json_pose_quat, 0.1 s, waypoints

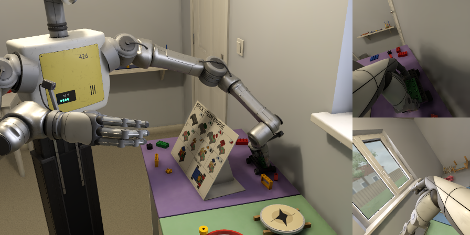R 636 -119 555, 22 94 -25, 97 -18 17, 104, tips 9 -10 133, 25 112 135, 7 113 135, -11 113 131. L 476 676 60, 18 30 -94, 87 -49 1, 37, tips 13 -15 134, 17 -87 135, 7 -48 68, -12 -47 60. Base. Camera 1247 -518 879, -69 60 -40, 67 74 -4
{"right": {"position": [0.636, -0.119, 0.555], "rotation": [0.337, -0.574, -0.545, -0.510], "gripper": 0.104, "thumb": [0.009, -0.010, 0.133], "index": [0.025, 0.112, 0.135], "middle": [0.007, 0.113, 0.135], "ring": [-0.011, 0.113, 0.131]}, "left": {"position": [0.476, 0.676, 0.060], "rotation": [0.084, -0.849, -0.498, -0.155], "gripper": 0.037, "thumb": [0.013, -0.015, 0.134], "index": [0.017, -0.087, 0.135], "middle": [0.007, -0.048, 0.068], "ring": [-0.012, -0.047, 0.060]}, "base": [0.000, 0.000, 0.000]}

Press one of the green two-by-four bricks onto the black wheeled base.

{"right": {"rotation": [0.337, -0.574, -0.545, -0.511]}, "left": {"position": [0.475, 0.674, 0.062], "rotation": [0.089, -0.841, -0.511, -0.155], "gripper": 0.022, "thumb": [0.020, -0.056, 0.123], "index": [0.021, -0.047, 0.123], "ring": [-0.011, -0.046, 0.060]}, "base": [0.000, 0.000, -0.001]}
